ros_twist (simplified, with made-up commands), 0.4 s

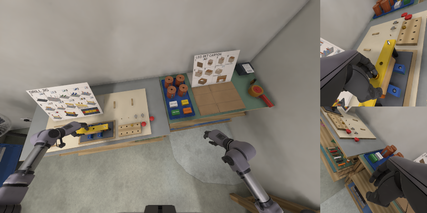R 311 -317 187, 0 0 -100, 82 57 0, 22, tips 15 29 124, 22 66 126, 5 65 125, -11 40 66, -27 38 60. L 372 557 147, -5 3 -100, -86 50 6, 33, tips 15 -23 125, 23 -70 125, 5 -71 125, -11 -40 66, -27 -38 59. Base. Head 0 66. Camera 220 1 928, 41 0 -91, 0 -100 0

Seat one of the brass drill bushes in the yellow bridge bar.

right_twist: {linear: {x: 0.000, y: 0.000, z: 0.000}, angular: {x: 0.00, y: 0.00, z: 0.00}}
right_gripper: {position: 0.021}
right_thumb: {thumb_x: 0.000, thumb_y: 0.000, thumb_z: 0.000}
right_index: {index_x: 0.000, index_y: 0.000, index_z: 0.000}
right_middle: {middle_x: 0.000, middle_y: 0.000, middle_z: 0.000}
right_ring: {ring_x: 0.000, ring_y: 0.000, ring_z: 0.000}
right_little: {little_x: 0.000, little_y: 0.000, little_z: 0.000}
left_twist: {linear: {x: 0.001, y: -0.022, z: 0.059}, angular: {x: 0.01, y: -0.01, z: 0.00}}
left_gripper: {position: 0.043}
left_thumb: {thumb_x: 0.000, thumb_y: 0.000, thumb_z: 0.000}
left_index: {index_x: 0.000, index_y: -0.004, index_z: 0.002}
left_middle: {middle_x: 0.000, middle_y: 0.000, middle_z: 0.000}
left_ring: {ring_x: 0.000, ring_y: 0.000, ring_z: 0.000}
left_little: {little_x: 0.000, little_y: 0.000, little_z: 0.000}
cmd_vel: {linear: {x: 0.000, y: 0.000}, angular: {z: 0.000}}
head: {pan: 0.00, tilt: 0.00}
